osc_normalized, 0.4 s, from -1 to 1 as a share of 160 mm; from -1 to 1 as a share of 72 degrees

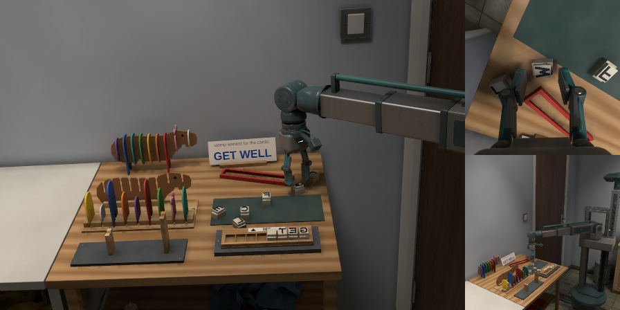R 596 -459 48, -2 9 -100, 87 49 3, 44. Camera 765 1056 891, 0 -89 -45, -100 4 -7

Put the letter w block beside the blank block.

[0.002, 0.009, -0.086, 0.006, 0.000, 0.000, 0.08]
